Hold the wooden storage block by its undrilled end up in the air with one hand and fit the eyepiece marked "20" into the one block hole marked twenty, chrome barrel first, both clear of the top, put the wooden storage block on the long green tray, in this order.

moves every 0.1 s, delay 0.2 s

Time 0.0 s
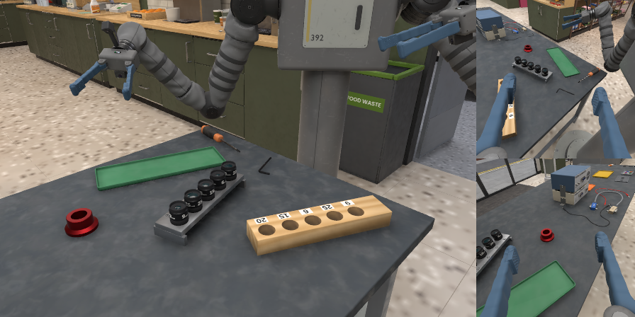C527 R413564469486537408401493512124e477600549 L584536452408538504507507599124e683579479

hold
R499500497501501499500 L500500499501500500500
R497501494503502499476 L500500498502500499460
R495501485506504497500 L501501497505501499460
R493502476509506495500e475488502 L501501495509502498460
R496503464512508493500e462479508 L502502493512502497472
R499505455515510492500e450469513 L502502492515503496500
R508505448515511492500e443460510 L502504492516503496500
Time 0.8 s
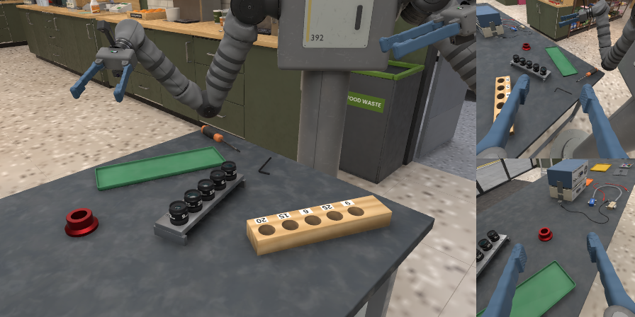C527 R412565463484545412401497517100e469596549 L584536451408539508509500600084e683577476

R517505443514511492500e438453502 L502504492517503496500
R527506442512510493500e439448494 L502505493517503496500
R534506443511509494500e439442484 L502506493516503495500
R541507447509509494500e442436476 L503507494516503495500
R546506450508508495500e445429468 L503508495516503495500
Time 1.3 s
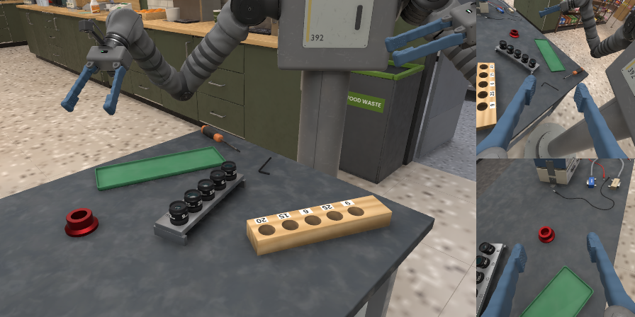C527 R417567440478564427405503532100e444576550 L585538447411541522513476596064e681574471

R548506457506507495500e453427464 L503509496516503496500
R546505465505505496500e465437461 L503508496514502497500
R543504472504505496500e477449459 L502508497512502497500
R537503478503504497500e487464461 L502507498510502497500
R532502483502503498500e492473465 L502506498509502497500
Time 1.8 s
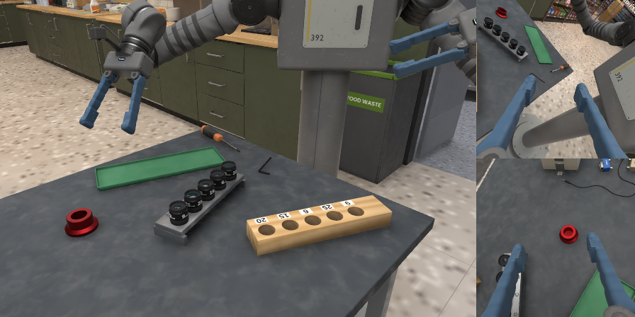C527 R436570421474573437410505543100e425548534 L586541445415540535515454587064e680573468

R529503486502502498500e495477470 L502505498508501498500
R528502488502502498500e497476471 L502505499507501498500
R526502488502503498500e498475471 L501506498507501498500
R527502490e499475471 L501506499507501498500
R527503491501503498500e500475472 L502506499507501498500
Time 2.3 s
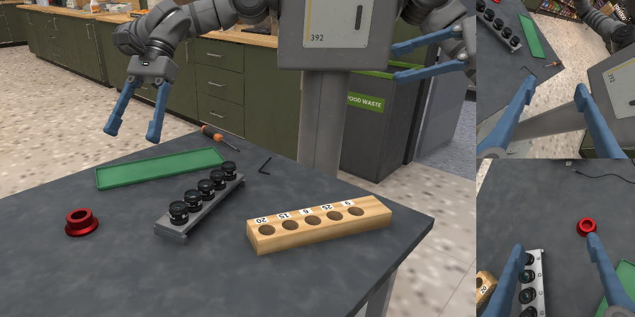C527 R450571414473576441412506548100e422537519 L587544445418538542515442580064e680572468

R528504493502503498500e502475471 L502506499507501498500
R528504493502503498500e504477470 L502506499507501498500
R531504493502503498500e506477467 L502507498507501498500
R539505494502504498500e511475459 L503509499509502498500
R547505495503505498500e517473450 L503512498511502497500
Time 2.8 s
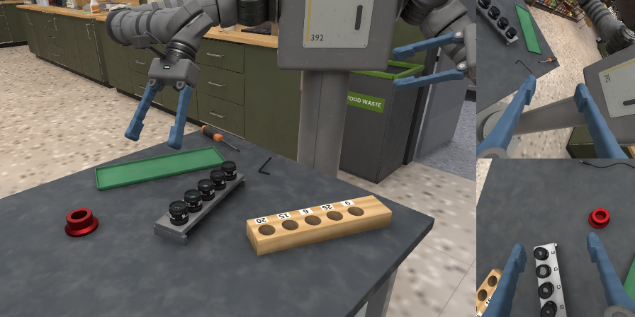C527 R462573410472578444415507552100e424527506 L588546444420535548514433573064e680573467

R556507497504506498500e524472441 L504515498514503496500
R561508501504508499500e532474436 L505517498516503496500
R564511507504510499500e540476434 L505519498517503495500
R565513512503511499500e546478436 L505521498517503495500
R564515518503512499500e553476438 L505522498517503495500
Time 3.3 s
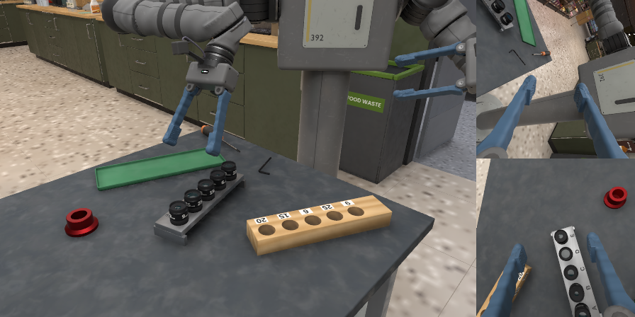C527 R484575408469581450420507560100e434516481 L589552443423529557514420559064e679573468

R562517522503514499500e560474441 L506523498517502495500
R559520520502516500500e569474443 L507525498517502495500
R557522514502517501500e577478447 L507526498517502495500
R556524503502518502500e584484452 L507527498516502495500
R556525491501518503500e587492459 L507527497516502495500
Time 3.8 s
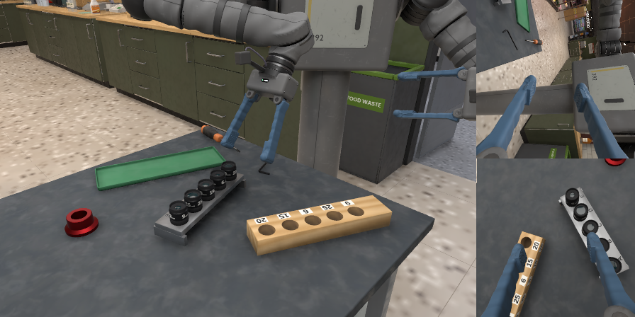C527 R510583416460582460434505575100e461505456 L592562442427518566509407535064e678575469

R556525480501518503500e585506467 L506527497516502495500
R556526474500518503500 L506527497515501496500
R552525474500516503500 L506525497514501496500
R547523477500514503500 L506523498512501496500
R537518482500511502500 L504518498509501497500
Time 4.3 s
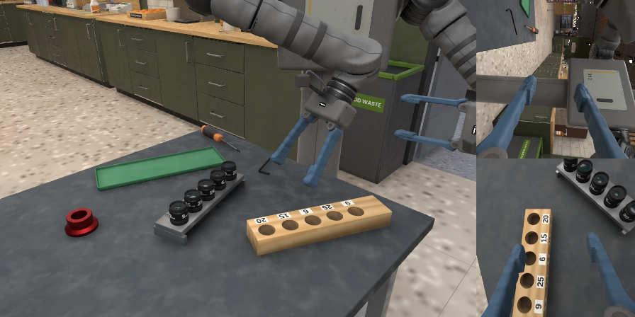C527 R534594410447580474457501590100e498508441 L595573441430506571504401512064e677576469

R527514486500507501500 L503513499506501498500
R516508492499504500500 L501507499503500499500
hold
R502501499 L500501500
hold
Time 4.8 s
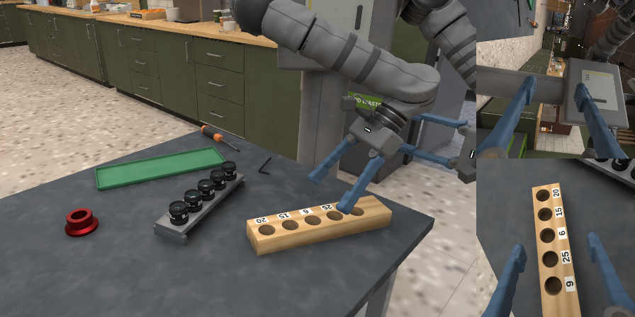C527 R547600403441579482470500595100e514515440 L596580440431500572500400500064e677576469

hold
R498504499
R495509497
R492516495
R490522495
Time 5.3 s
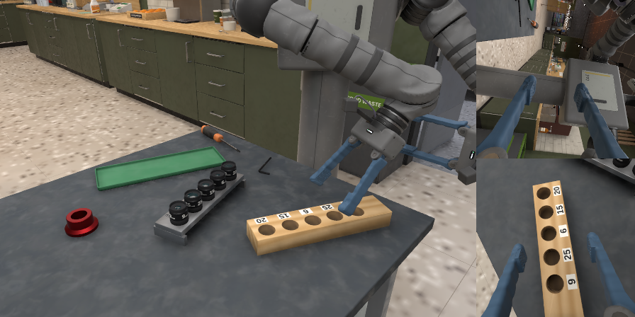C527 R547601403441579481470500595100e513515440 L596580440431500572500400500064e677576469

R491525495
R493525496
R495521497
R497516498
R498509499
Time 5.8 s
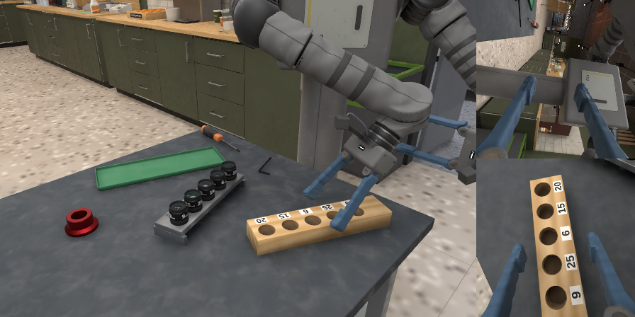C527 R544610401441579482470500595100e512522440 L596580440431500572500400500064e677576469

hold
hold
R500500500500500500460
R500500500500500500460
R500500500500500500460
hold
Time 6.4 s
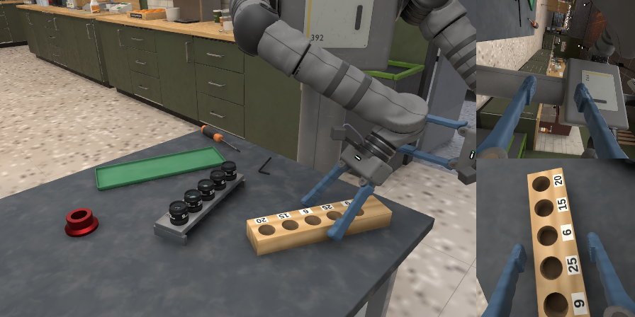C527 R543613401441579481470500595100e512524440 L596580440431500572500400500064e677576469

R500500500500500500460
R500500500500500500460
R500500500500500500490
R500500500500500500490
R500500500500500500490
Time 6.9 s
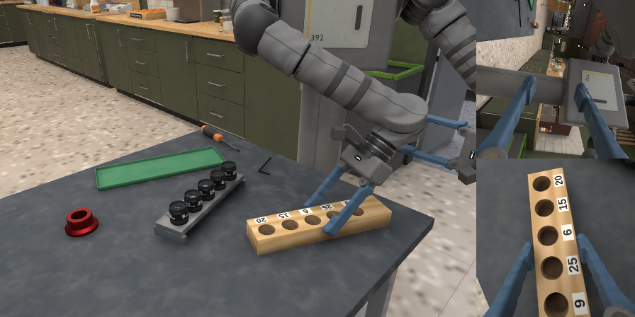C527 R543613401441579481470500595067e512524440 L596580440431500572500400500064e677576469

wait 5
R500496500
R500492500
R500481500
R501471500
R502460501
R503453504500499500500
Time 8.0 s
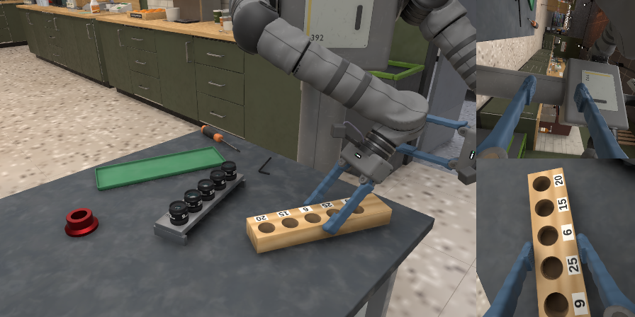C527 R543610401441579481470500595067e511520440 L596580440431500572500400500064e677576469

R507451511500496500500
R512452520501492500500 L500500500
R518457530501488501500
R522462538501485501500
R526470544500482501500
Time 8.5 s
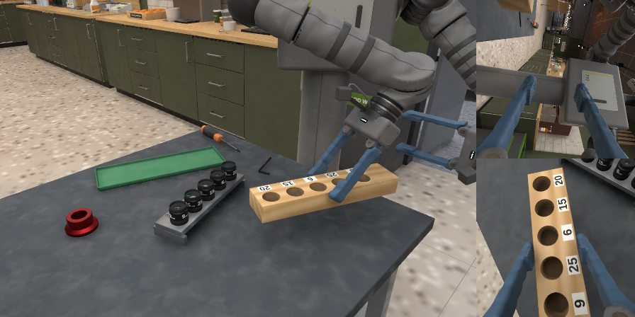C527 R546591405443579477464501593067e509505441 L596580440431500572500400500064e677576469

R528477547500481501500
R528485547500481500500
R527490545501482500500
R521495536501486500500e514497501
R516498526501490500500
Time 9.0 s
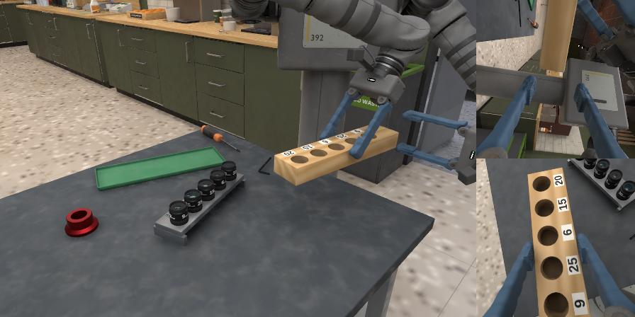C527 R557580424451579462440501580067e513495442 L596580440431500572500400500064e677576469

R509499514
hold
hold
hold
hold
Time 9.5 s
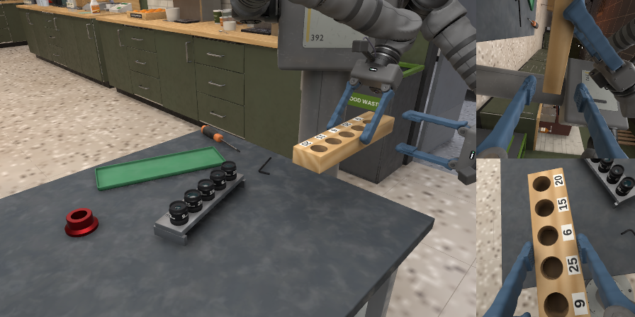C527 R562579432456579458431500573067e516495443 L596580440431500572500400500064e677576469

L495500505
L490500511
L483499519
L478499523
L476499525
L478500523e490517515
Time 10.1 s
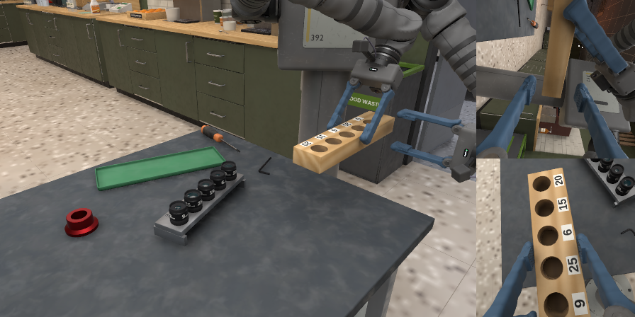C527 R562579432456579458431500573067e516495442 L592580445431500572500400500064e676580472

L482500519
L487500514
hold
hold
L499500501
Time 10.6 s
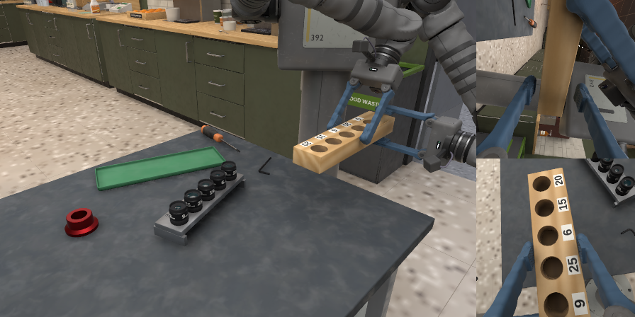C527 R562579432456579458431500573067e516495442 L584580453431500572500400500064e673585477

L500500500500500500460
L500500500500500500460
L500500500500500500460
L500500500500500500460
L500499500500500500461
hold
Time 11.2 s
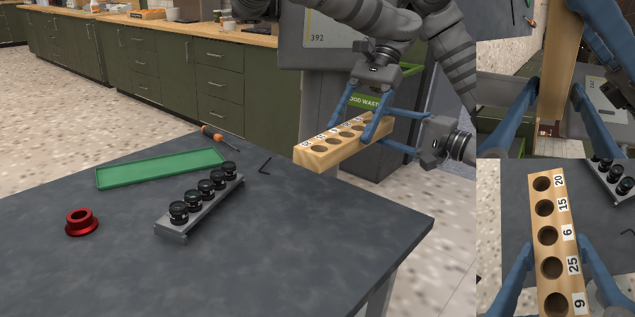C527 R562579432456579458431500573067e516495442 L584580453431500572500400500038e672585477

hold
hold
hold
hold
R500501500500499501523
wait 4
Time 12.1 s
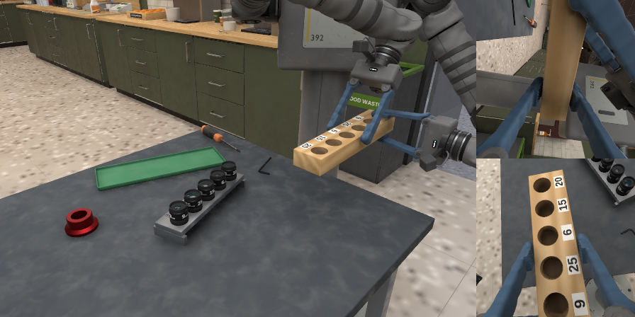C527 R562579432456579458431500572088e516495442 L584580453431500572499400499037e673585477

hold
R500495500
R500487500
R497477500501500499500
R490470499502499498500
R477472497506497496500
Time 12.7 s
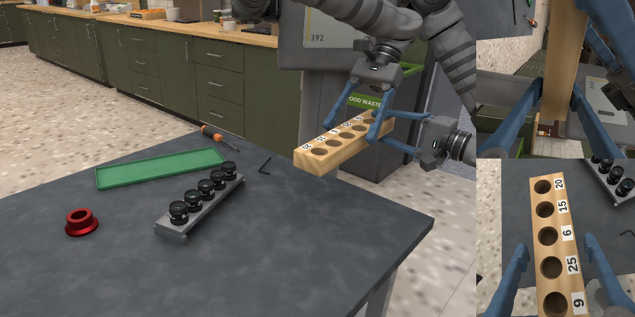C527 R562577432455579457431500572090e516493443 L584580453431500572499400499037e673585477

R460483495510493493500
R447495496513491491474
R439503497514490490500
R437508501515490490500
R437512504515490490500
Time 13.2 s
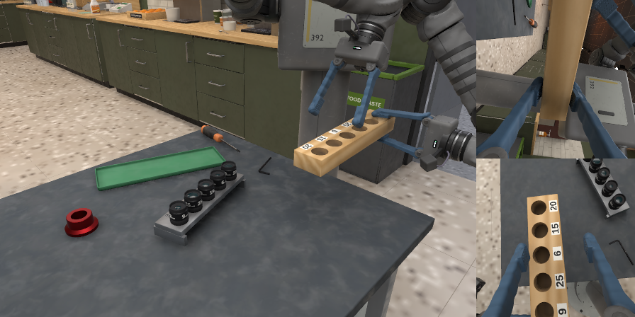C527 R548569431466587464425498566090e486490447 L584580453431501572499400499037e673585477

R438517508515490490500
R440521512514491490500
R442525515513491490500
R443529517513492491500
R446532518512492492500
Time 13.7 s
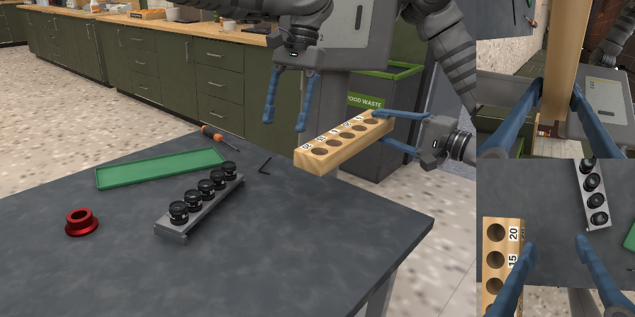C527 R522575434485597481415497553064e448501467 L584580453431501572499400499037e673585477

R449536518512492493500
R455535517510493493500
R465530515508495495500
R476520510505497497500
R488510505
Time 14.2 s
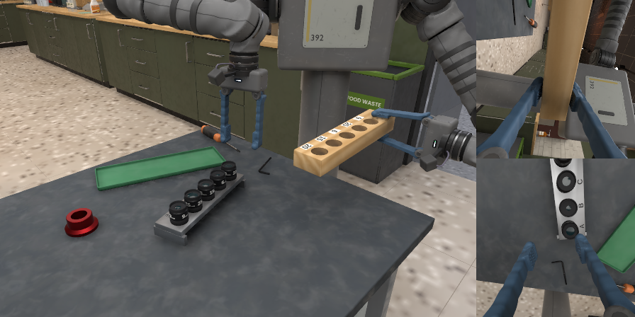C527 R500589441498600497409500543064e430511488 L584580453431501572499400499037e673585477

hold
R499501501500500500500
hold
R500500500
R501502500
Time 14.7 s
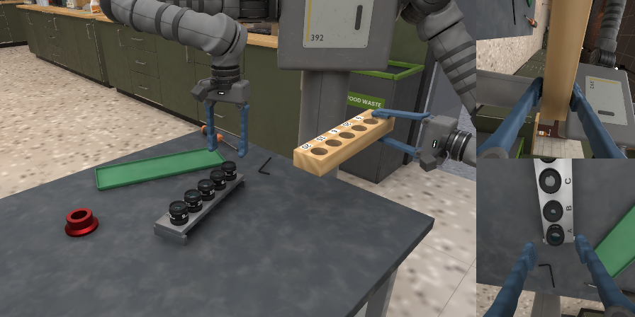C527 R495593443500600500409500541064e429513491 L584580453431500572499400499037e673585477

R501507500
R500514500
R500521500
R500525500
R501525499
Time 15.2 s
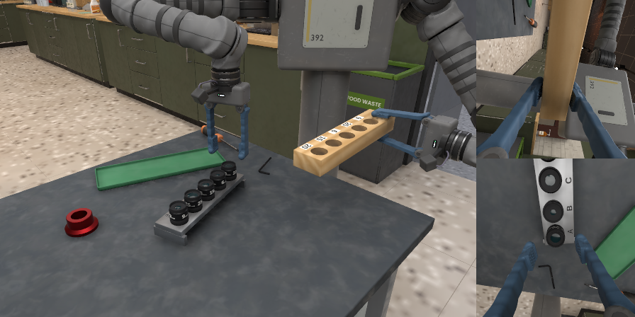C527 R495596443500600500409500541064e429514490 L584580453431500572499400499037e673585477

R500522499
R500517500
R500511500
R500506500
hold
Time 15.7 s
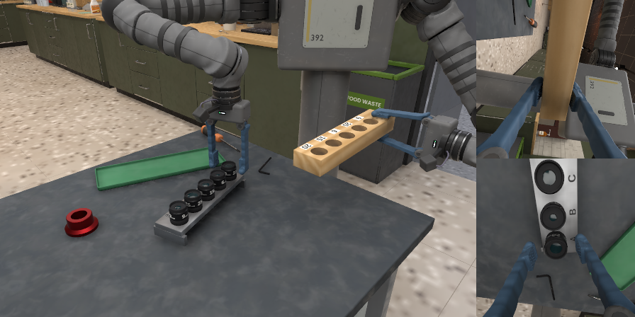C527 R495606443500600500409500541064e430518489 L584580453431500572499400499037e673585477

hold
R500500500500500500460
R500500500500499500460
R500500500500499500460
hold
hold
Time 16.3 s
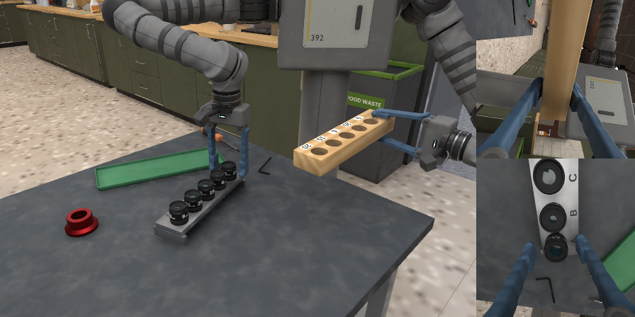C527 R496607443500600500408500540064e430519489 L584580453431500572499400499037e673585477

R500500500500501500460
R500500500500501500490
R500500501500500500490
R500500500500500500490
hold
